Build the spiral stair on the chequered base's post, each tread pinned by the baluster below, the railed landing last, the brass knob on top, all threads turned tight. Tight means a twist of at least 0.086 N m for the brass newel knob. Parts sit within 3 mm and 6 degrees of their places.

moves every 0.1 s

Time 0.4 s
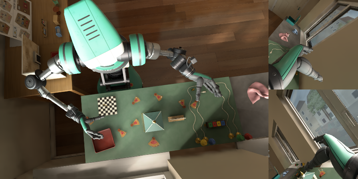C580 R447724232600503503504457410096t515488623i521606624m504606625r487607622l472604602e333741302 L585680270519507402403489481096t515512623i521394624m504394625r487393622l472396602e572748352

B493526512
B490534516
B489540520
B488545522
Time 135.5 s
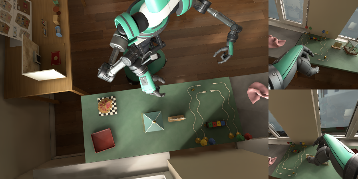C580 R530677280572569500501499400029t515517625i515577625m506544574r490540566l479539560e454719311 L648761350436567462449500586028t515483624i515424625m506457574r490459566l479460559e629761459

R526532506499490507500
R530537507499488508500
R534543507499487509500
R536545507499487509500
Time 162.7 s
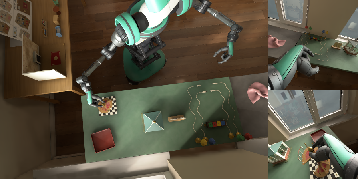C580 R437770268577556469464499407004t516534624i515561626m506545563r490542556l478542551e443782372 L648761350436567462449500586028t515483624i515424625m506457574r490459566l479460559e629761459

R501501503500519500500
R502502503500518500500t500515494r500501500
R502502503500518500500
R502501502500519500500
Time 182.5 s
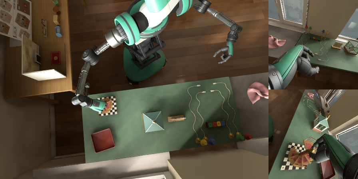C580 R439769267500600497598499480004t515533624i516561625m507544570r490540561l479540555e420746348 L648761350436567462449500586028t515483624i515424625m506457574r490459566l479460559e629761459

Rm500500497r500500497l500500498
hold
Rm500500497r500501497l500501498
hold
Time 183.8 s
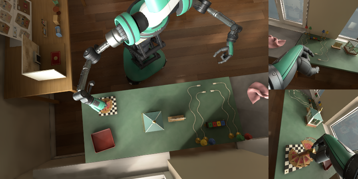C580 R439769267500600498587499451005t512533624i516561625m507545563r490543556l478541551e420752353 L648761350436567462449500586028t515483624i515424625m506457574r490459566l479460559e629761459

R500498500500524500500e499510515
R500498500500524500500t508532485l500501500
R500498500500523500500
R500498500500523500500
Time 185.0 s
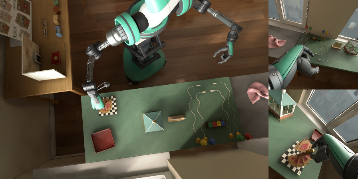C580 R439769267499600499532500405005t512533624i516561625m507545562r490543556l478542551e421760363 L648761350436567462449500586028t515483624i515424625m506457574r490459566l479460559e629761459

R500498500500508501500
R500498500500508500500t511533484i505471485
R500498500500508500500e498498502
R500498500500508500500
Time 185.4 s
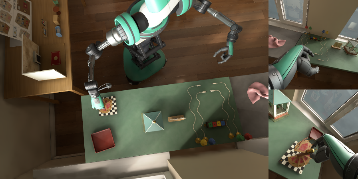C580 R439769267499600500520500402005t512533624i518560625m507545562r490543556l478542551e421760364 L648761350436567462449500586028t515483624i515424625m506457574r490459566l479460559e629761459

R500498500500508500500
R500498500500508500500t513533484i504471485
R500498500500512500500
R500498500500518500500
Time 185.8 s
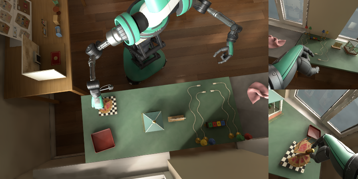C580 R439769267499600500505500400005t512533624i517560625m507545562r490543556l478542551e421760364 L648761350436567462449500586028t515483624i515424625m506457574r490459566l479460559e629761459

R500498500500522500500
R500498500500524501500
R500498500500524501500
R500498500500524500500t514534483i505472486
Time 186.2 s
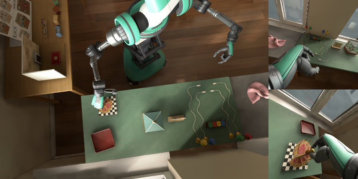C580 R439769267499600501473501404005t511533624i517560625m507545562r490543556l478542551e421760363 L648761350436567462449500586028t515483624i515424625m506457574r490459566l479460559e629761459

R500498500500524500500e498492489
R500498500501524500500
R500498501501524500500t516534483
R500498501500525500500
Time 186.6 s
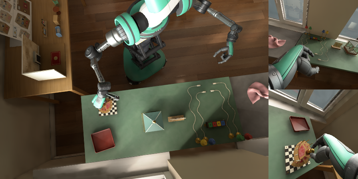C580 R439769267500600502443502418004t511533623i516560625m507545562r490543556l478542551e421757358 L648761350436567462449500586028t515483624i515424625m506457574r490459566l479460559e629761459

R500498501500523501500t518534483
R500498501500519501500
R500498500500513500500
Ri506473487
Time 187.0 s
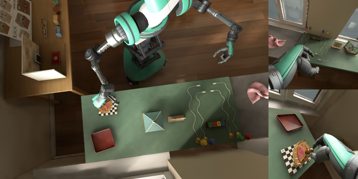C580 R438769268500600502425501433004t512533623i516560624m507545562r490543556l478542551e421755354 L647761350436567462449501586028t515483624i515424625m506457574r490459566l479460559e629761459

hold
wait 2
Rt510518494i502486495
R503497498t499500500i500499500
Rt500499500i500501500
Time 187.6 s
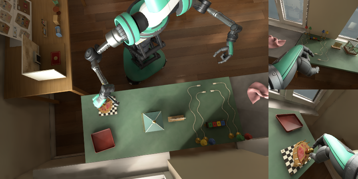C580 R438769268500600502425501434004t512533624i516560624m507545562r490543556l478542551e422755353 L647761350436567462449500586028t515483624i515424625m506457574r490459566l479460559e629761459

R502497499t501499500i500501500
Rt502499500i500501500
Rt502499500i500502500
R500499500t503494500i500506500m500499504r500498504l501498502
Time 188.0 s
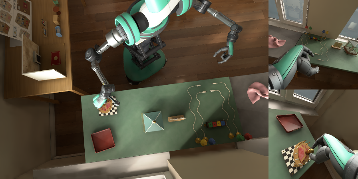C580 R439768267500600502425501434010t511530624i515564625m507545562r490543556l478542551e422755353 L648761350436567462449500586028t515483624i515424625m506457574r490459566l479460559e629761459

R500497500t504493500i500507500r500499503l500499503
R500493500t503496500i500505500m499500507r500498507l501498505
R500490500i500501500m499500506r500500504l500499504
R500488500i500499500m500500506r500500504
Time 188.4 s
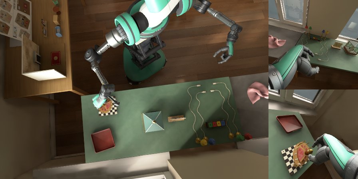C580 R439766267500600502425501434018t515524624i515570625m506544570r490541562l479540556e422754352 L648761350436567462449500586028t515483624i515424625m506457574r490459566l479460559e629761459

R500488500m500500502r500500502l500500502
R500489500m500500502r500500502
R500492500m500500502l500500502
Rr500499501
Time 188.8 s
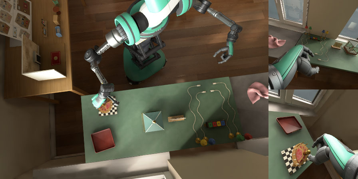C580 R439761267500600502425501433017t515524624i515569625m506543573r490541564l478540558e422752350 L648761350436567462449500586028t515483624i515424625m506457574r490459566l479460559e629761459

R500498501r500499501
Rr500499501l501499501
hold
R500498500t500496500i499504500
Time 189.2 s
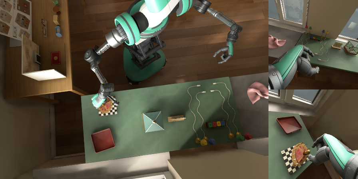C580 R439761268500600502425501433017t515524624i515569625m507543574r490540566l479539560e422752350 L648761350436567462449500586028t515483624i515424625m506457574r490459566l479460559e629761459

R499487498497496497500t500490500i499510500e499498501
R498475497494492494500t500485500i500515500
R497474499491487490500t500484500i500516500
R498482503490485488500
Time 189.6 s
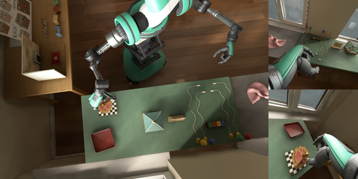C580 R439754267507600495433502426039t515510624i515584625m506544574r490540566l479539560e422754351 L648761350436567462449500586028t515483624i515424625m506457574r490459566l479460559e629761459

R500491510489483486500
R503497519489483485500
R509500535490483484500
R514501548491483484500
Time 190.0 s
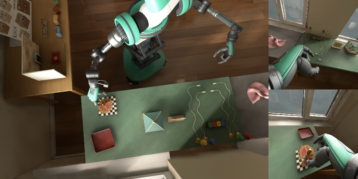C580 R442751277533593484455501411047t515504624i515589625m506544574r490540566l479539560e428767361 L648761350436567462449500586028t515483624i515424625m506457574r490459566l479460559e629761459

R516501551492484485500e521530540
R515501546494485486500e514519540
R511501536496488489500e508510533
R507501525498491491500e504504525
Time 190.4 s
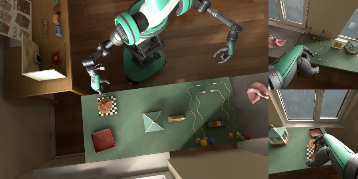C580 R448751294551584484473498404047t515504624i515589625m506544574r490540566l479539560e436777377 L648761350436567462449500586028t515483624i515424625m506457574r490459566l479460559e629761459

R504500513e500500515
R502500504500498498500e498499506
Re499499500
hold
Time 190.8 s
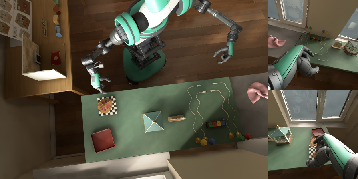C580 R449751296554582485476498403047t515504624i515589625m506544574r490540566l479539560e436777381 L648761350436567462449500586028t515483624i515424625m506457574r490459566l479460559e629761459

R500499500
hold
hold
hold
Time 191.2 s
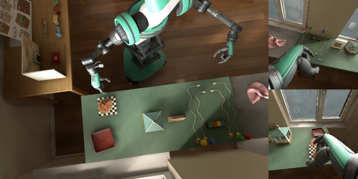C580 R449751296555582485476499403047t515504624i515589625m506544574r490540566l479539560e436777381 L648761350436567462449500586028t515483624i515424625m506457574r490459566l479460559e629761459

hold
hold
hold
hold
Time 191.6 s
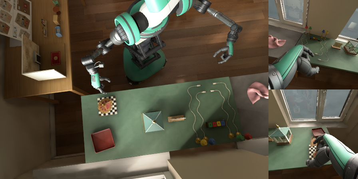C580 R449751296555583485476499403047t515504624i515589625m506544574r490540566l479539560e436777380 L648761350436567462449500586028t515483624i515424625m506457574r490459566l479460559e629761459

done
